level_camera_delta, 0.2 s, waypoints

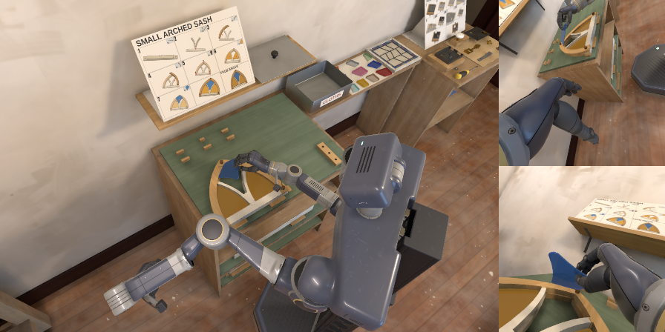R -4 1190 846, -84 53 12, -47 -82 32, 0, tips 14 40 123, 23 52 125, 5 54 124, -10 43 56, -22 42 51. L -248 1175 344, 0 100 -1, -37 0 -93, 96, tips 15 12 123, 21 -106 124, 4 -106 125, -13 -107 122, -28 -104 102. Base. Camera 1314, 3 81 58, 100 -4 0

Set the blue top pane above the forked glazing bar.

R500500500500500500500t503511496i497490496m500493496r500499500l501500501 L500500500 B500501500
